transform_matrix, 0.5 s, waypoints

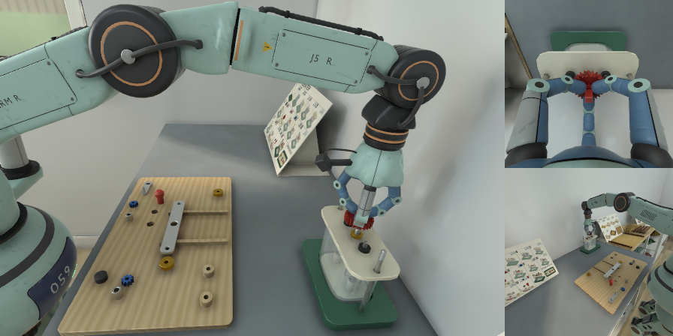R 683 -44 177, 0 0 -100, 50 87 0, 11, tips 0 -13 131, 12 7 131, -12 7 131. Base. Camera 442 -410 492, 9 86 -49, 100 -8 4
matrix: -0.867 0.498 -0.001 0.683 0.498 0.867 0.005 -0.044 0.003 0.004 -1.000 0.177; gripper: 0.011; thumb: 0.000 -0.013 0.131; index: 0.012 0.007 0.131; middle: -0.012 0.007 0.131
base: 0.000 0.000 0.000

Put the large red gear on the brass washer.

matrix: -0.861 0.509 0.008 0.688 0.509 0.861 -0.003 -0.043 -0.009 0.002 -1.000 0.173; gripper: 0.000; thumb: 0.000 -0.004 0.125; index: -0.001 -0.001 0.121; middle: 0.001 -0.001 0.121
base: -0.001 0.000 0.000
